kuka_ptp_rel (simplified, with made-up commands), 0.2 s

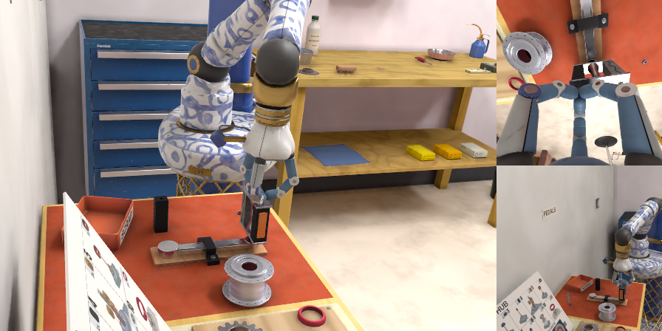R joints 124 -46 133 81 35 68 -166, 537 246 123, 1 0 -100, -99 16 -1, 4, tips 0 -11 131, 9 4 132, -8 5 131. Torso joints 509. Base. Camera 1398 366 555, -91 -16 -39, -21 97 9

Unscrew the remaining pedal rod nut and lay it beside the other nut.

PTP_REL {A1 -0.13, A2 0.57, A3 -0.40, A4 -0.55, A5 -0.41, A6 1.02, A7 0.29}
GRIP(0.0)
